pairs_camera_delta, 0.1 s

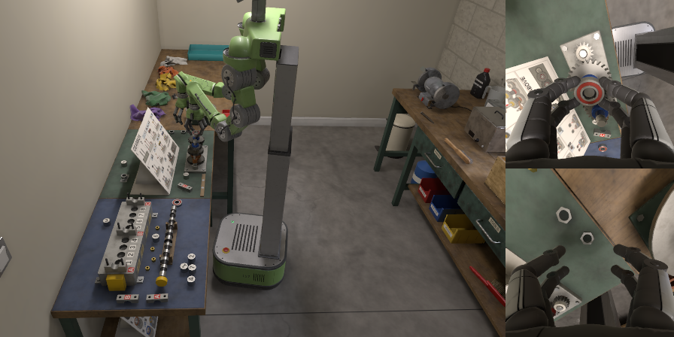R -413 -298 2303, -5 81 59, 60 -45 66, 71, tips 19 -43 146, 18 43 147, -18 43 147, -18 -42 147. L -308 -197 2070, -5 80 60, 95 21 -21, 26, tips 19 20 146, 18 -22 146, -18 -22 146, -18 21 146. Base. Camera 2023, 5 -81 -58

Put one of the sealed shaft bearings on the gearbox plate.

R: position x=+0 y=+0 z=+0 grip=-1 thumb thumb_x=+0 thumb_y=+0 thumb_z=+0 index index_x=+0 index_y=-1 index_z=+0 middle middle_x=+0 middle_y=+0 middle_z=+0 ring ring_x=+0 ring_y=+0 ring_z=+0 | L: position x=-1 y=+8 z=+6 rotation rx=+0.1 ry=+0.0 rz=+0.1 grip=-15 thumb thumb_x=-1 thumb_y=-17 thumb_z=-7 index index_x=+2 index_y=+26 index_z=-11 middle middle_x=+2 middle_y=+25 middle_z=-10 ring ring_x=+2 ring_y=-24 ring_z=-10 | base forward=+0 left=+0 turn_left=+0.0
